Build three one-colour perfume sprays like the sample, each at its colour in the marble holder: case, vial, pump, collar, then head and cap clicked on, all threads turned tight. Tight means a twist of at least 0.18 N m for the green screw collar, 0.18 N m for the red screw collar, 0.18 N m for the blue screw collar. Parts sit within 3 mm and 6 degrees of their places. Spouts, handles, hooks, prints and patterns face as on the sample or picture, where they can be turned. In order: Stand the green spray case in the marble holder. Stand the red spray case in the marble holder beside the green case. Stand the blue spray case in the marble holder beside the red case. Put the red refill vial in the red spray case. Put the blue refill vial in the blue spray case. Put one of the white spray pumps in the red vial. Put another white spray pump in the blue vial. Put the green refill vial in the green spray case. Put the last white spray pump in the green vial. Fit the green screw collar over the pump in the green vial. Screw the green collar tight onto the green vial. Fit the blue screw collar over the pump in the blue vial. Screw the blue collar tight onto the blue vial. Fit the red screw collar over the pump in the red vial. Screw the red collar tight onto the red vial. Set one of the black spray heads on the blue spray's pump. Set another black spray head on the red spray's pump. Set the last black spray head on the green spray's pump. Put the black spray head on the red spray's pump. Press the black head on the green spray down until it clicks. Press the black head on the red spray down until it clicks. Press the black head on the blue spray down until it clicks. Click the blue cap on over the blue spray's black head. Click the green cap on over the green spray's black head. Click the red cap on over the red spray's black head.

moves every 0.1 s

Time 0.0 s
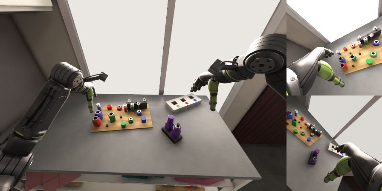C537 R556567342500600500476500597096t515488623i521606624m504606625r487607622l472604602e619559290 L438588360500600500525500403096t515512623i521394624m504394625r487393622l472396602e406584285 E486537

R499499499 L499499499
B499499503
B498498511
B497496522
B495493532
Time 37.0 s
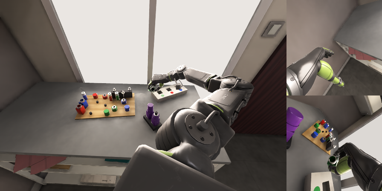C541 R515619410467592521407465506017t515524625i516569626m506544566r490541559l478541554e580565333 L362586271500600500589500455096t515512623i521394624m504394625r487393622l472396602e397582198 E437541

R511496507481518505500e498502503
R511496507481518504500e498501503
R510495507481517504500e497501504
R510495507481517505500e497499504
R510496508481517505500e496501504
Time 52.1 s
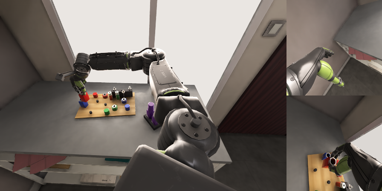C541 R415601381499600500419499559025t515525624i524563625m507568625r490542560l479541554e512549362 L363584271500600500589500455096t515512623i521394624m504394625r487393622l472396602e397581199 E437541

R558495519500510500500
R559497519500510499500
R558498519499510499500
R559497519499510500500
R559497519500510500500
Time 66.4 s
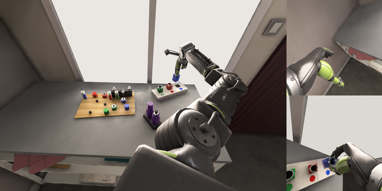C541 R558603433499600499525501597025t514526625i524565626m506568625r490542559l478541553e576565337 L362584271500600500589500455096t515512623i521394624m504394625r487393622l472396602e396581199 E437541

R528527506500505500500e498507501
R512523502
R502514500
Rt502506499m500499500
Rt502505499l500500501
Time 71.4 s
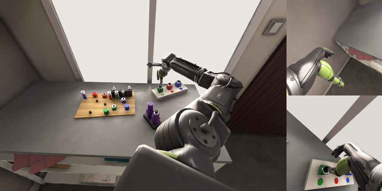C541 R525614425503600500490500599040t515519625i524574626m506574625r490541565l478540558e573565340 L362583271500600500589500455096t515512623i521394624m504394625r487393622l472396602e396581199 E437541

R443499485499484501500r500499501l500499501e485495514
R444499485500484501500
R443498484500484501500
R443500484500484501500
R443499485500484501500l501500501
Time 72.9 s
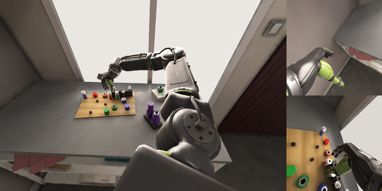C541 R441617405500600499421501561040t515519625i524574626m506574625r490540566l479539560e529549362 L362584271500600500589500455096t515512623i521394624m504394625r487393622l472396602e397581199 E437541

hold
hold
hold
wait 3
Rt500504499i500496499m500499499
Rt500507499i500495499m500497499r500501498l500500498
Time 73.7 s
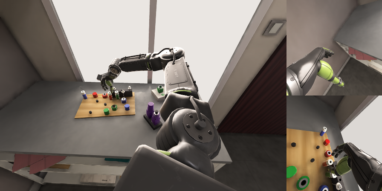C541 R441617405500600500421500561037t515521624i524572626m506574625r490540566l479539560e528549362 L362584271500600500589500455096t515512623i521394624m504394625r487393622l472396602e397581199 E437541

Rt500503500i500497500m500499500r500501500l500499500
Rt500504500i500497500m500498500r500500498l500500498
Rt500499500i500501500r500500501l500500501
Rt500499500m500498500
R500502499i500501500
R500507499
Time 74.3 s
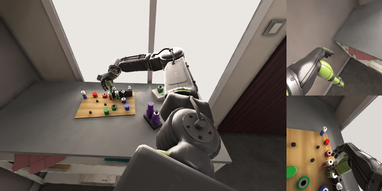C541 R440619405500600500421500561033t515523624i524571625m506571625r490541566l479539560e528549362 L362584271500600500589500455096t515512623i521394624m504394625r487393622l472396602e397581199 E437541

R501510499
R501511499
R501508499
hold
hold
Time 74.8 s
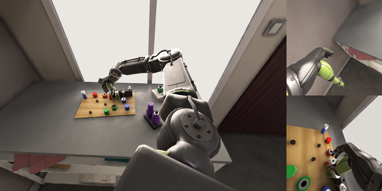C541 R441623405500600500421500561032t515523624i524571625m506571625r490541566l479539560e527550362 L362584271500600500589500455096t515512623i521394624m504394625r487393622l472396602e397581199 E437541

hold
Rt500504500i500495500m500496500
hold
Rt500504500i500495500m500496500
Rt500504500i500495500m500496500
Rt500504500i500495500m500496500
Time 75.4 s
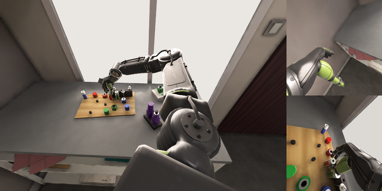C541 R441623405500600500421500561021t515528624i524564625m506565625r490541566l479539560e527550362 L362584271500600500589500455096t515512623i521394624m504394625r487393622l472396602e397581199 E437541

Ri500495500m500496500
Rt500504500i500495500m500496500
Rt500499500i500499500m500496500
Rm500496500
Rt501505499i499497499m500499500l500500499
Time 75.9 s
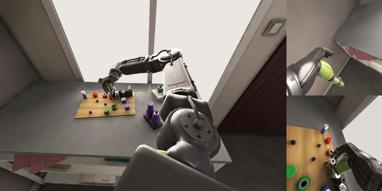C541 R441623405500600500421500561018t515527625i524561626m506560625r490541566l479539560e527550362 L362584271500600500589500455096t515512623i521394624m504394625r487393622l472396602e397581199 E437541

Rt501508498i499496499m500500499r500500497l500500497
Rt500507498m500501499
Rt500506499m500499499r500500497
Rt500504499r500501497l501501498
hold
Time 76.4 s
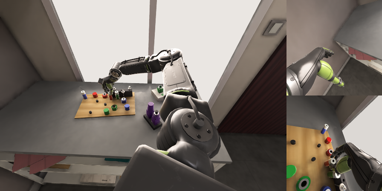C541 R441623405500600500421500561016t514530624i524560626m506562625r490541562l478540556e527550362 L362584271500600500589500455096t515512623i521394624m504394625r487393622l472396602e397581199 E437541

hold
R500489499
R500478499
R500464498t501505499l500500499
R502454499501500500500
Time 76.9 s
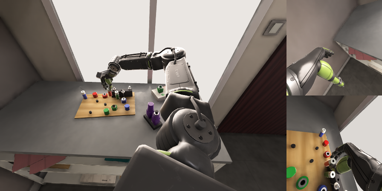C541 R441612405500600500421500561016t514529624i524560626m506562625r490541561l479540555e529549361 L362584271500600500589500455096t515512623i521394624m504394625r487393622l472396602e397581199 E437541

R512450501501503500500t502506499r500500499
R525453504500507500500
R540469507500512500500i500496499m500498499
R551485510500516500500t501506499
R556496510500517500500r500500499l500500499
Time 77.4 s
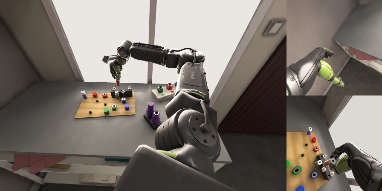C541 R460595409499600500435499576016t515530624i524560626m506562625r490541560l479540554e544550358 L362584271500600500589500455096t515512623i521394624m504394625r487393622l472396602e397581199 E437541

R557501510500517500500
R557502510500517500500e533519484
R557501510500517500500e530520483
R557501510500517500500e525521484
R556501510500516500500
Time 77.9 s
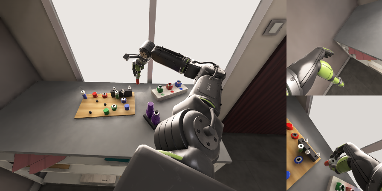C541 R492597416498600500463499593016t515530624i525560626m506562625r490541559l478540554e562560349 L362583271500600500589500455096t515512623i521394624m504394625r487393622l472396602e396581199 E437541

R556503510500516499500
R558502511500517499500
R557501511500517500500e515513485
R557501511500517500500e513512486
R557501511500517500500e511510487
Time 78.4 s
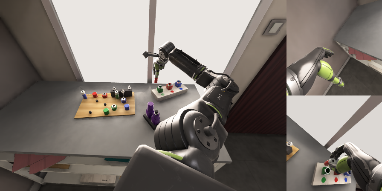C541 R523599422498600500494500600016t515530624i525560626m506562625r490541559l478540554e572568340 L362584271500600500589500455096t515512623i521394624m504394625r487393622l472396602e396581199 E437541

R556501510500517499500e509507489
R551501509500515499500e507505491
R545503508500513500500
R530505505501509500500
R516507502501505499500
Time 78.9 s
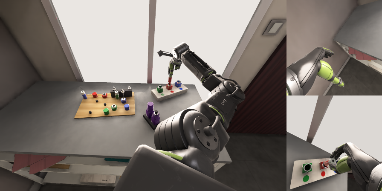C541 R546602427498600500517500598016t515530624i525560626m506562625r490541559l478540554e576571335 L362584271500600500589500455096t515512623i521394624m504394625r487393622l472396602e396581199 E437541

R507505500
hold
R499498499500500500500
hold
hold
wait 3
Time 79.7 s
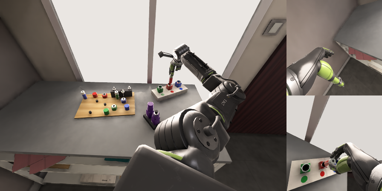C541 R547603427499600500519500598016t515530624i525560626m506562625r490541559l478540554e576571335 L362584271500600500589500455096t515512623i521394624m504394625r487393622l472396602e396581199 E437541

R500500498500500502500
R500501498499500503500i498495499m500498500
R501504498499500503500
R500505499
R500506499
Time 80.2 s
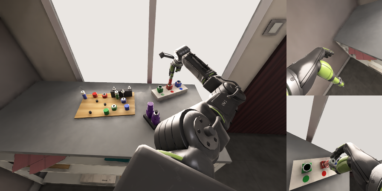C541 R547605427495600499518502598016t515530625i523560626m506562625r490541559l478540554e577572335 L362584271500600500589500455096t515512623i521394624m504394625r487393622l472396602e396581199 E437541

R500506499
R501504498
hold
hold
hold
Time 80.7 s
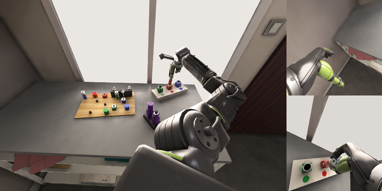C541 R547607427495600499519502598015t515530624i523559626m506562625r490541559l478540554e577572334 L362584271500600500589500455096t515512623i521394624m504394625r487393622l472396602e396581199 E437541

hold
hold
hold
R500495499
R500491499
R499492499
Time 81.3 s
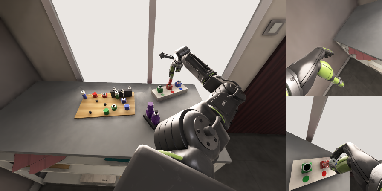C541 R547606427495600499519502598015t515530624i523559626m506562625r490541559l478540554e577572335 L362584271500600500589500455096t515512623i521394624m504394625r487393622l472396602e396581199 E437541

hold
hold
hold
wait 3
R500499499500500499500
R499499499501500498500
